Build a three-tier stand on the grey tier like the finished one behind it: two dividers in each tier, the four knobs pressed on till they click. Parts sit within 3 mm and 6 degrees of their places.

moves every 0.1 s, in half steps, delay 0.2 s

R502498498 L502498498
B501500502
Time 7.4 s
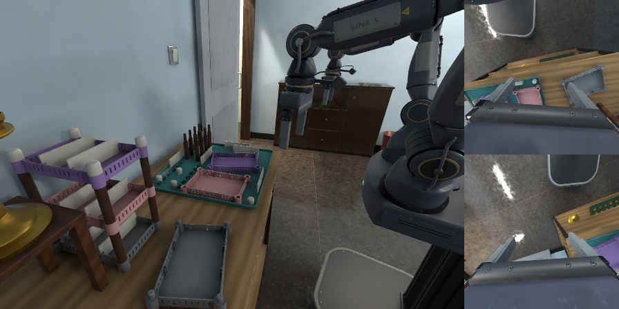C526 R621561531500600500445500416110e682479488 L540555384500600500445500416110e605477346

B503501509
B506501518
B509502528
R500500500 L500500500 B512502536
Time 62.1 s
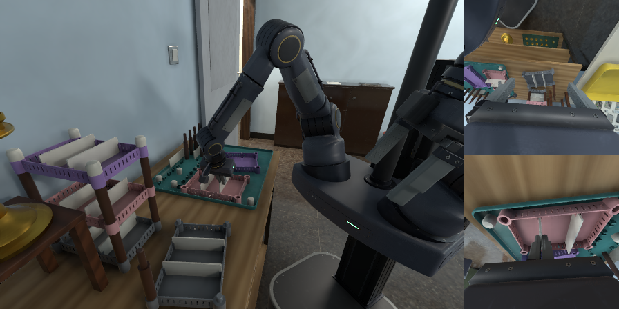C526 R491614422513589544405499530003e528498396 L558545321461591512472500404110e657480327

hold
hold
hold
hold
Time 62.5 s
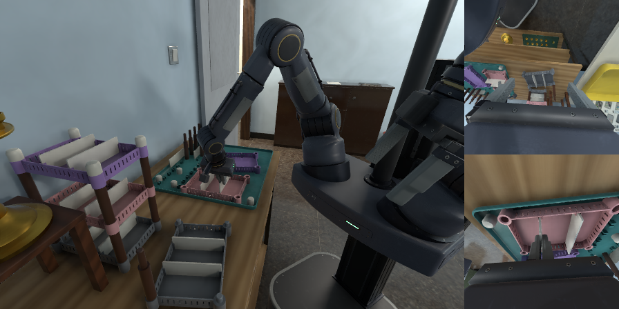C526 R491614423512590542405499530003e528496397 L558545322461591512472500404110e657480327

R500490502
R500482502
R502486500
R502494500
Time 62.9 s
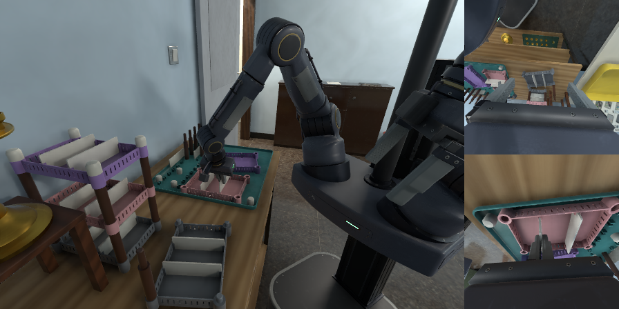C526 R491611423512590541404499530003e529495398 L558545322461591512472500404110e657480327

hold
hold
R502500502
R502504502
R502508502
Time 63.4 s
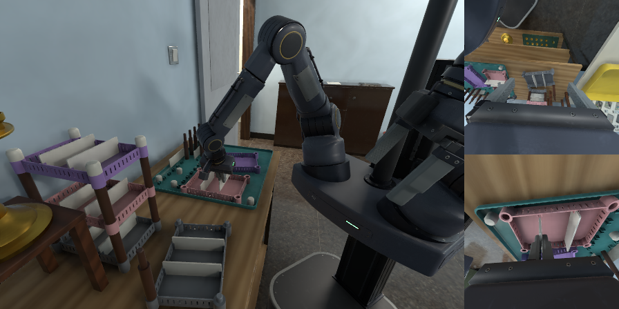C526 R491611422512590542404499530003e529495398 L558545322461591512472500404110e657480327

R502510502500500498500
R500510502
R500510502
R502510502
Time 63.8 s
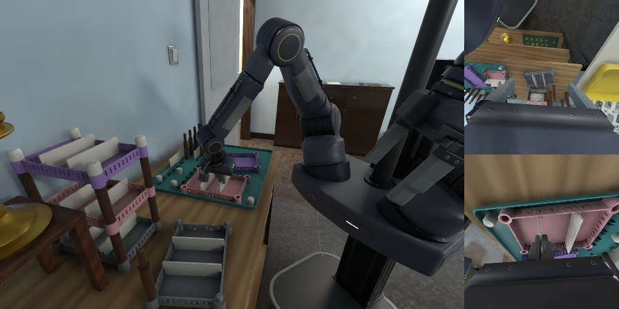C526 R491614423513590542404500530003e528497397 L558545322461591512472500404110e657480327

R502510500
R502510500
R502510502
R502510502
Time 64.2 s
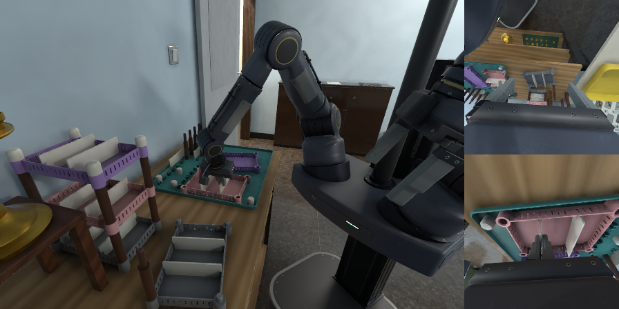C526 R491616423513590542404500529003e527498396 L558545322461591512472500404110e657480327

R502510500
R502510500
R502510502
R500510502
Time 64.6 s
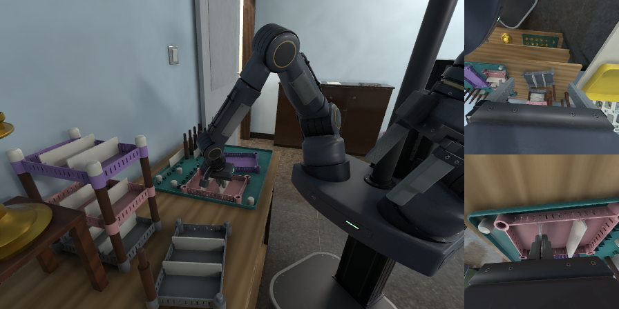C526 R491619423513590542404500529003e525500395 L558545322461591512472500404110e658480327

R500508500
R502498502
R500498500
hold
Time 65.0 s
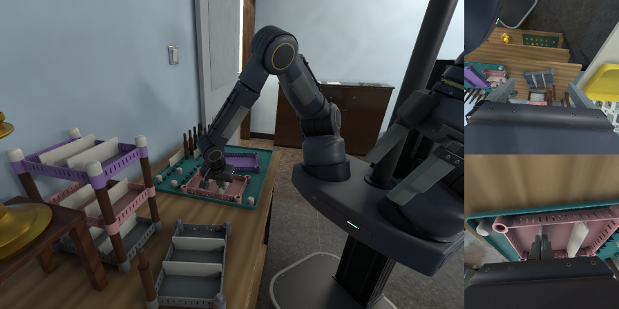C526 R491619423513590541404500530003e525501395 L558545322461591512472500404110e657480327

R502500502
hold
hold
R502498502500500500514
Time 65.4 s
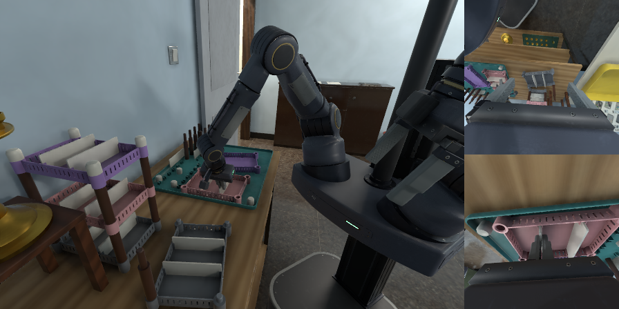C526 R491620423513590541404500530003e525501395 L558545322461591512472500404110e657480327

hold
hold
R500500500
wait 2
R502496502
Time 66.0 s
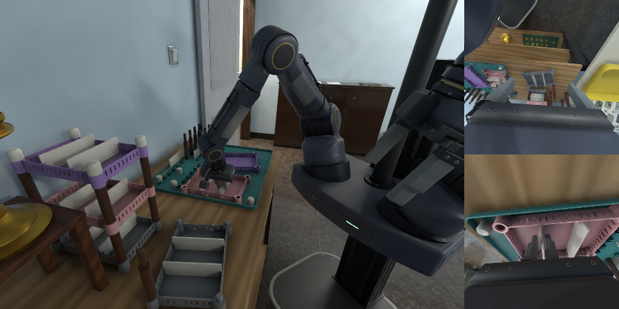C526 R491620423513590541404500530017e525501395 L558545322461591512472500404110e657480327

R502480502
R500458502500500500509
R489450513
R475454531498500502500
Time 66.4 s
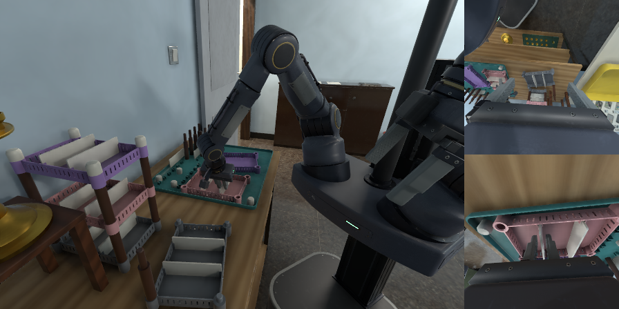C526 R491617423513590542404500530017e527498397 L558545322461591512472500404110e657480327

R449466557494500502500
R424478582490500502500
R411488598488500503500
R409492598486498505500
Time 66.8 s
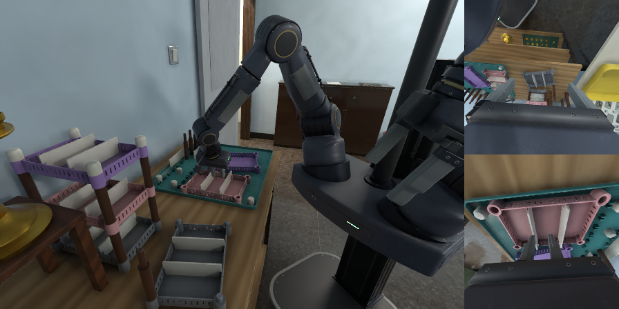C526 R482608431512591539404500529026e524495407 L558545321461591512472500404110e657480327

R409496598484498507500
R409498598482498507500
R407500601482498507500
R407502599482498507500
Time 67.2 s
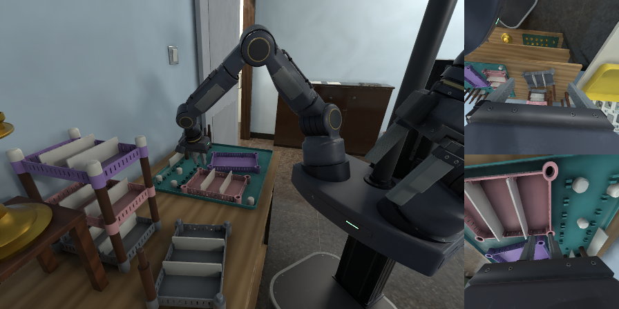C526 R462607453509595528404500529026e513501425 L558545322461591512472500404110e658480327

R408506594484500505500
R412510592488500505500
R426514580492500504500
R443518561
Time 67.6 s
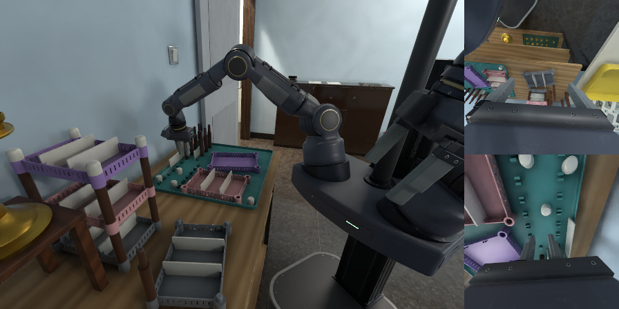C526 R441607475506598516404501528026e502517443 L558545322461591512472500404110e658480327

R464520536498498502500
R485518515
R496510502
hold
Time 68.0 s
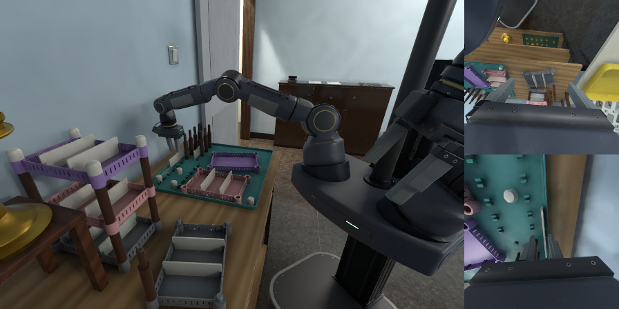C526 R430612487504599513404501527026e497532451 L558545322461591512472500404110e658480327

R502498500
hold
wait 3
R504496498
hold
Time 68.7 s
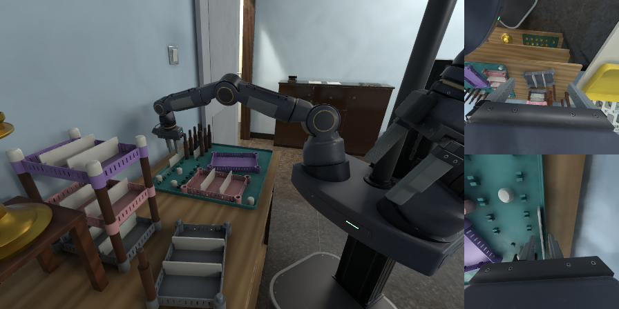C526 R430613487504599514404500527026e497533451 L558545322461591512472500404110e658480327

R502496498
hold
hold
R502520498
R502540498
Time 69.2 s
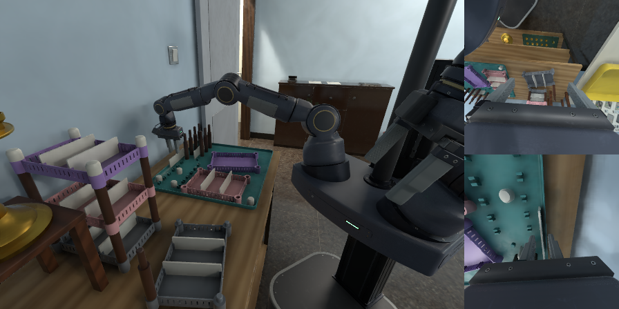C526 R430612487504599514404500527026e497532451 L558545322461591512472500404110e658480327

R502542498
R502530500498500500474
R502516500
R502504500500500502500
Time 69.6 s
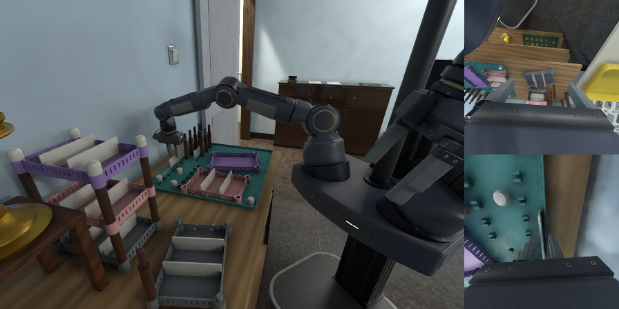C526 R430620486504599513404500527026e496537451 L558545322461591512472500404110e658480327

hold
hold
hold
hold
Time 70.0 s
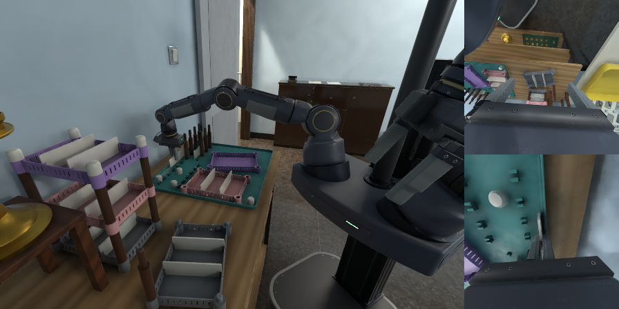C526 R430622486503599513404500527003e496537451 L558545322461591512472500404110e658480327

hold
R502474498
R502450498
R502426500
R504416502
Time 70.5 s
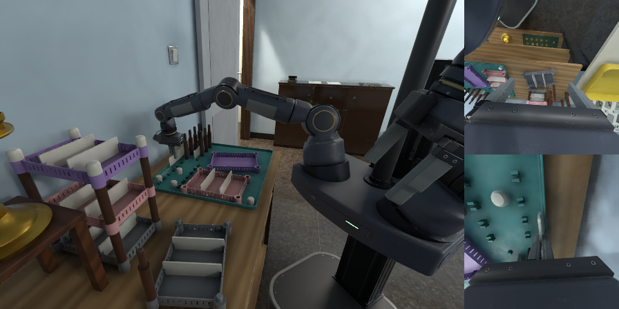C526 R429616486503599513404500527003e497534451 L558545322461591512472500404110e658480327

R502410500
R502406498
R506394494500498500500
R515388487500496498500
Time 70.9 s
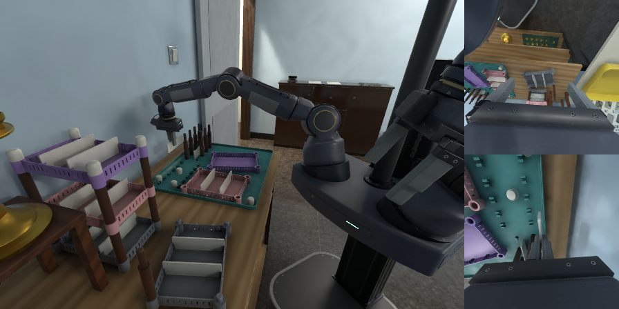C526 R429597486503599513404500527003e500525451 L558545322461591512472500404110e658480327

R537404474500494500500
R562432463500492500500
R584472462500492500500
R595510469500492500500
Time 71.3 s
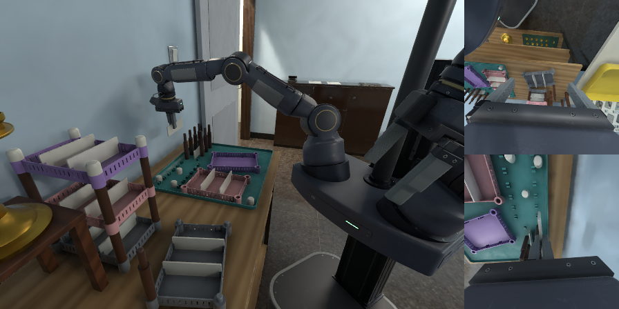C526 R437577481503599513403500523003e508508447 L558545322461591512472500404110e657480327

R605534475500490498500
R611550481500488498500
R618564488500486498500
R618572498498486500500
